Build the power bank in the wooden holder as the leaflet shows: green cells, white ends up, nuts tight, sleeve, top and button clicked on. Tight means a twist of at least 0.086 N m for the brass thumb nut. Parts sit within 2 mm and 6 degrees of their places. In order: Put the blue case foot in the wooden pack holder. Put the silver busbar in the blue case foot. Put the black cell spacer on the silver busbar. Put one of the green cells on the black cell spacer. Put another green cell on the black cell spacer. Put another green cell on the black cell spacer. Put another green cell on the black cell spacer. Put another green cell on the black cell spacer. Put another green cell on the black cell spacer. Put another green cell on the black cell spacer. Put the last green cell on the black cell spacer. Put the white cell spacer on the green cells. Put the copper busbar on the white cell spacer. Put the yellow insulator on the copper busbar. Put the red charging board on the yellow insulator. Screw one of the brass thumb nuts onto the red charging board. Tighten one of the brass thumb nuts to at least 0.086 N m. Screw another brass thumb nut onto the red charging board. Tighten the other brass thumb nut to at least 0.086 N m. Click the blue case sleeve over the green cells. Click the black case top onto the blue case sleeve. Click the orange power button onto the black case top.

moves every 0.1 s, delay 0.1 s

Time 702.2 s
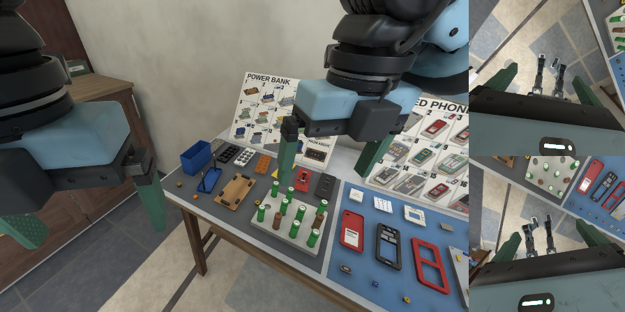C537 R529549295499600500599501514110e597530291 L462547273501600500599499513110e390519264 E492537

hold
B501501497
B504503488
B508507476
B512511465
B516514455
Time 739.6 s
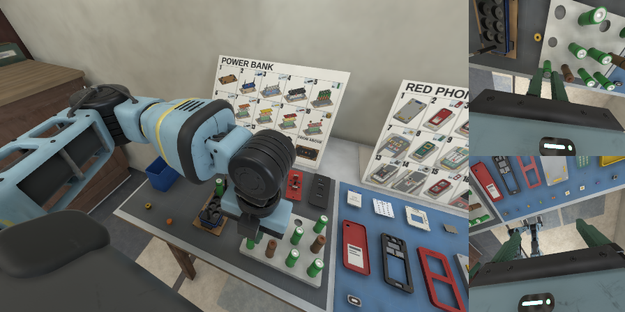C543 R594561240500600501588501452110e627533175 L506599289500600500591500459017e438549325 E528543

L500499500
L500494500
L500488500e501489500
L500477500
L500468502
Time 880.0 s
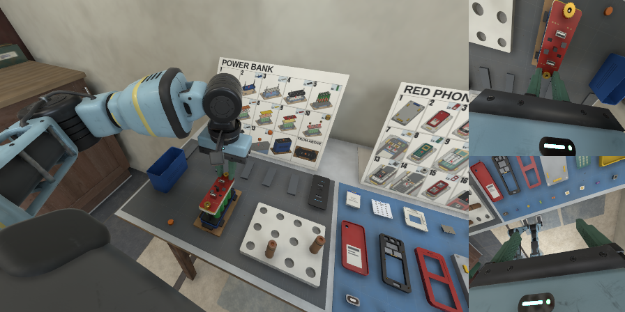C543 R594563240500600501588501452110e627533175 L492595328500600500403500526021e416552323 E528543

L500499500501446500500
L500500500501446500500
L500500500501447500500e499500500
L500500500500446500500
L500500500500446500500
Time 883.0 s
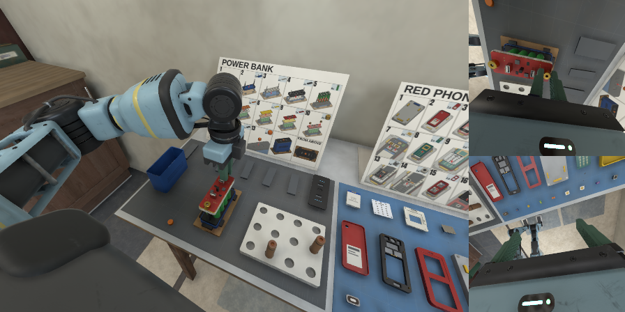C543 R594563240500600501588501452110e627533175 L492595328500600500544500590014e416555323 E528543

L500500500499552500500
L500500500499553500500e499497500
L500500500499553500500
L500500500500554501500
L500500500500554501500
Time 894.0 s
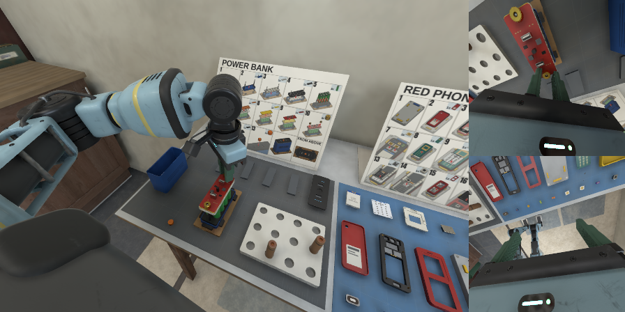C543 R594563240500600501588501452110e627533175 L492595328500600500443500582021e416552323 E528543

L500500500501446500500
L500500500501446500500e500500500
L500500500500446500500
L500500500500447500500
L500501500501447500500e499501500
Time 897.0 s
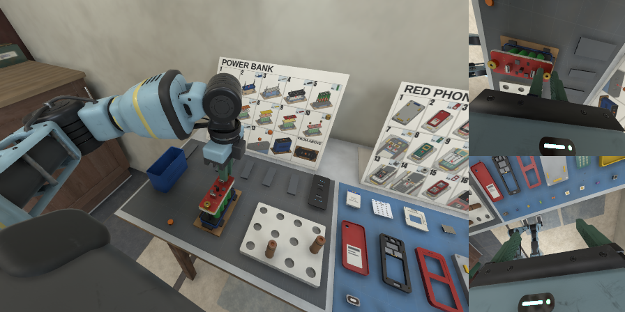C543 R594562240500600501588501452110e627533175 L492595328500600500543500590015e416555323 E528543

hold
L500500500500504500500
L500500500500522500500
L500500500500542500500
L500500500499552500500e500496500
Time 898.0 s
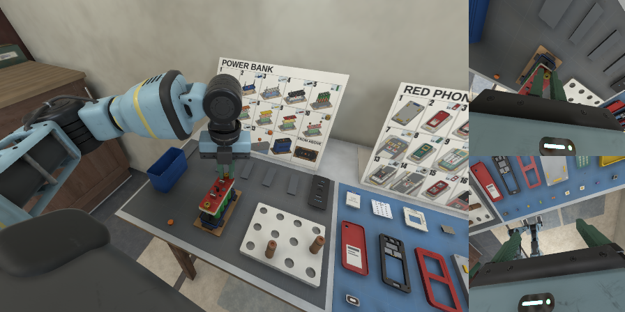C543 R594563240500600501588501452110e627533175 L492595328500600500599500489014e416555323 E528543

L499500500499554501500
L499500500499554501500
L499500499499554500500
L500500499499553500500e500497500
L500500500500554501500
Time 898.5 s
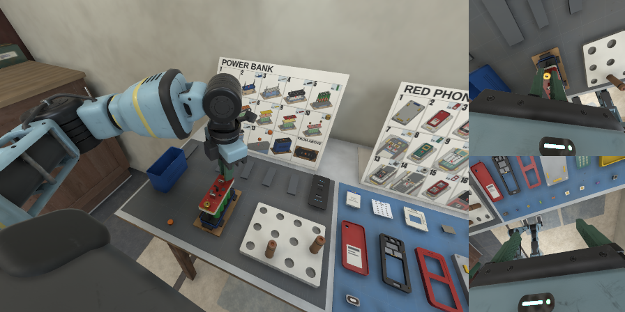C543 R594563240500600501588501452110e627533175 L492595328500600500544500410014e416554323 E528543

L500500500500554501500
L500500500499554500500
L500500500499554500500
L499500500500554500500e499496500
L500500500500554500500
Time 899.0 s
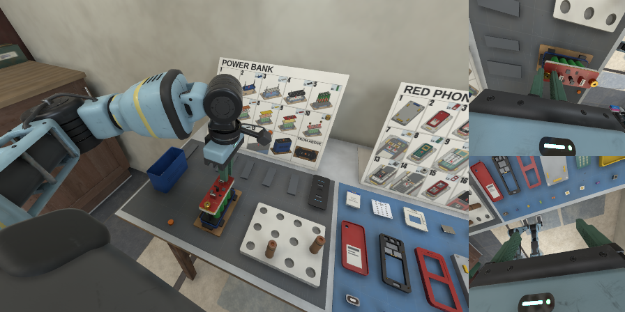C543 R594563240500600501588501452110e627533175 L492595328500600500447500415014e416553323 E528543

L500500500499554500500
L500500500499554500500
L500500500500554500500
L500500500500554500500e498497500
L500500500500555500500
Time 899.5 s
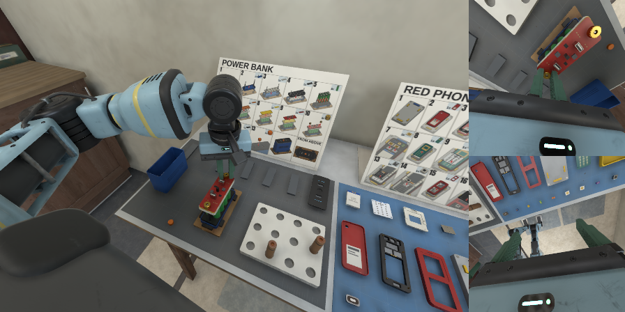C543 R594563240500600501588501452110e627533175 L492595328500600500400500499015e416553323 E528543

L500500500499554500500
L499500500499554501500
L499500500500555501500e499498500
L500500500500554500500
L500500500499551500500
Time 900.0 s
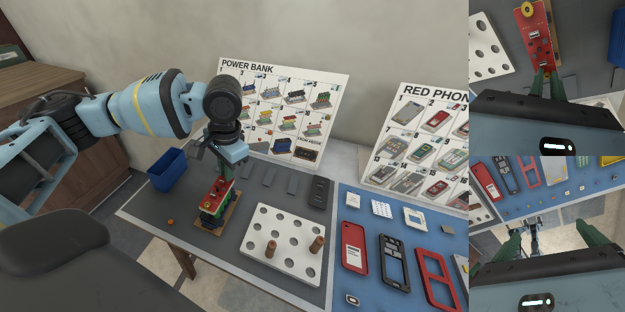C543 R594563240500600501588501452110e627533175 L492596328500600500447500585015e416552323 E528543

L500500501499532500500
L500500500500511500500
hold
hold
L500500500500500500514
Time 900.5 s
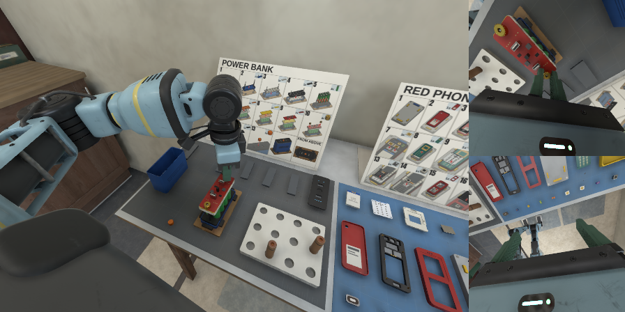C543 R594563240500600501588501452110e627533175 L492596328500600500482500598014e416552323 E528543

L500500500500500500507
hold
hold
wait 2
L500500500501477500500e499498500
L500500500501454500500
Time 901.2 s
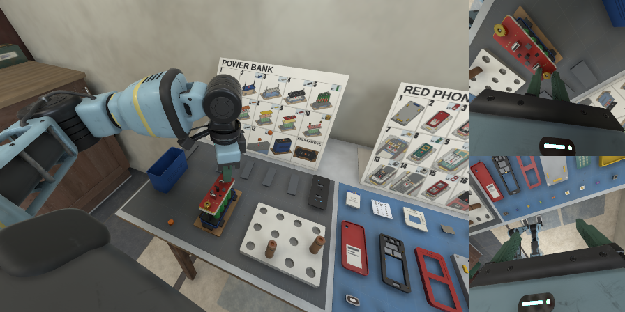C543 R594563240500600501588501452110e627533175 L492596328500600500482500598021e416552323 E528543

L500499501500446500500
L500500500500446500500e499500500
L500500500501445500500
L500500500501445500500
L500500500500445500500e499501500
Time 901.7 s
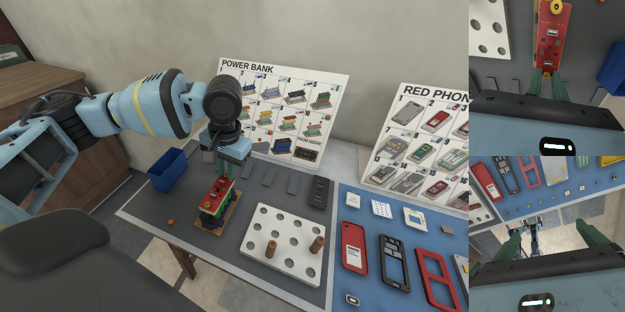C543 R594563240500600501588501452110e627533175 L492595328500600500409500542021e416552323 E528543

L500500500500445500500
L500500500501444500500
L500500500501445500500e499500500
L500500500501445500500
L500500500500445500500
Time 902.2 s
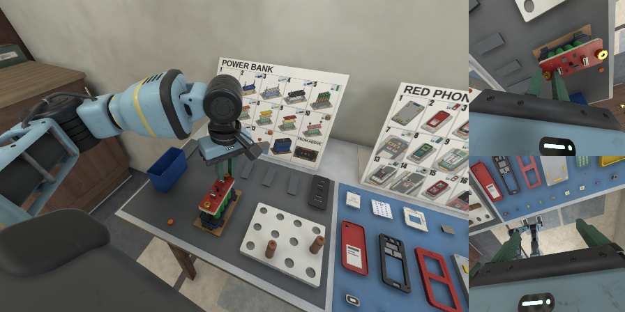C543 R594563240500600501588501452110e627533175 L492595328500600500418500443021e416553323 E528543

L500500500500445500500e500500500
L500500500501449500500
L500500500501468500500
L500500500500488500500
hold
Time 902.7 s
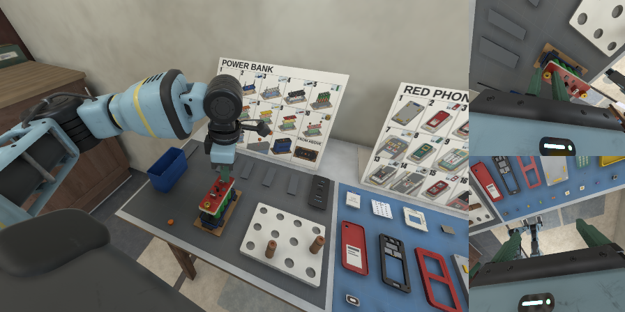C543 R594563240500600501588501452110e627533175 L492595328500600500493500400021e416553323 E528543

L500500500500500500487
hold
hold
hold
L500500500500504500500
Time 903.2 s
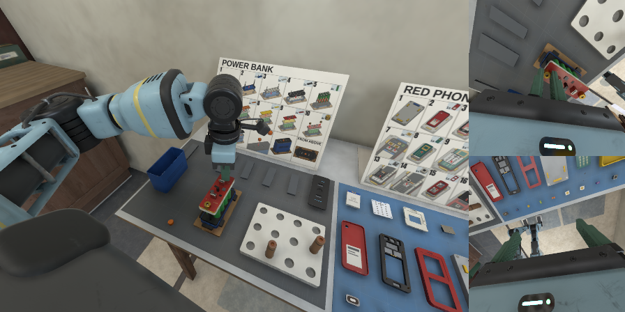C543 R594563240500600501588501452110e627533175 L492595328500600500495500400014e416553323 E528543

L500500500500524500500
L500500500499545500500
L500500500499554500500e498498500
L500500500500555500500
L500500499500556500500
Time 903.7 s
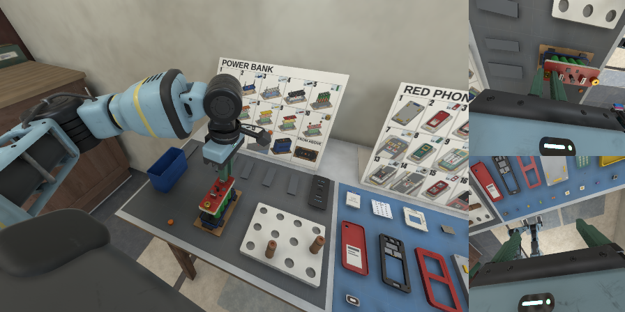C543 R594563240500600501588501452110e627533175 L492595328500600500444500417015e416553323 E528543

L500500499499556500500
L500500499499556501500e501496501
L500500500499555501500
L499500500499556500500
L499500500499556500500
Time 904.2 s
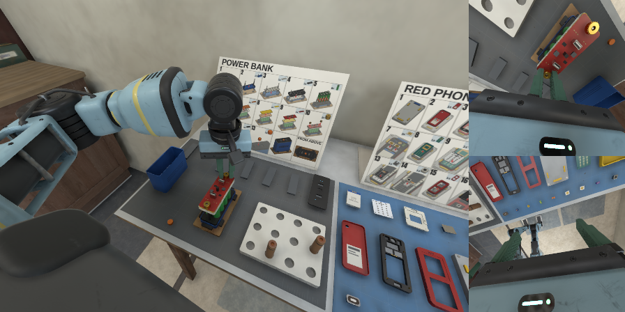C543 R594562240500600501588501452110e627533175 L492595328500600500400500507015e416551323 E528543

L499500500500555500500e500496500
L500500500500555500500
L500500500500555500500
L499500500500552500500
L499500500500533500500
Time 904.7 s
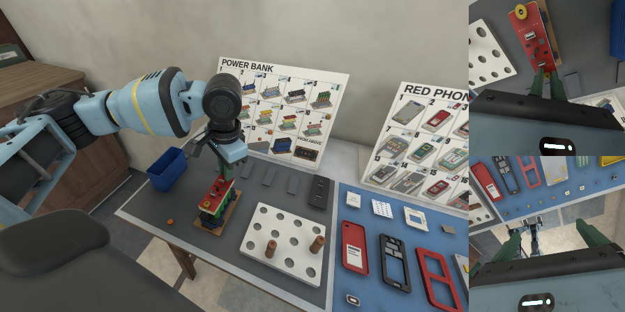C543 R594562240500600501588501452110e627533175 L492595327500600500455500589015e416551323 E528543

L500500501
L500500501500502501500
hold
L500500500500500500500
L500500500500500500515
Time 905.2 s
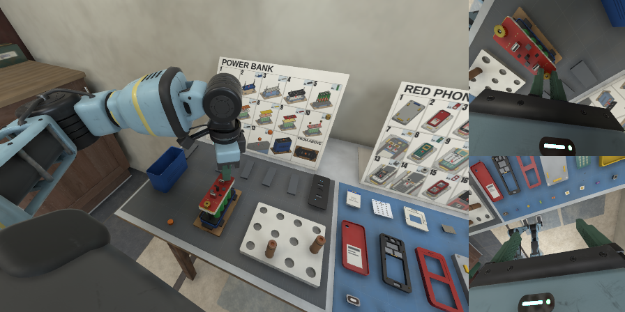C543 R594562240500600501588501452110e627533175 L492595328500600500483500599014e416551323 E528543

L501500500500500500507
hold
hold
L500498500
L500490500
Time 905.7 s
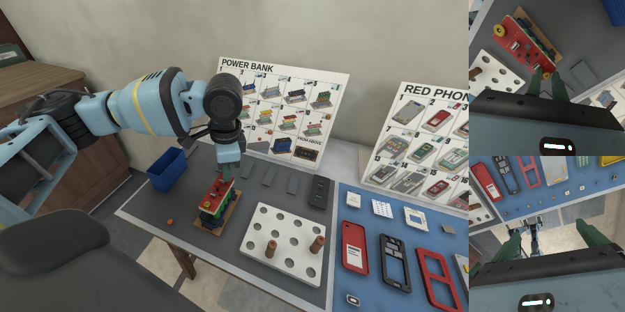C543 R594562240500600501588501452110e627533175 L492595328500600500483500599021e416551323 E528543

L500483500500498500540
L499485501500488500540
L497491501500477500538e496493499
L494496502500465500500e495495499
L492498503501456500500e491498498
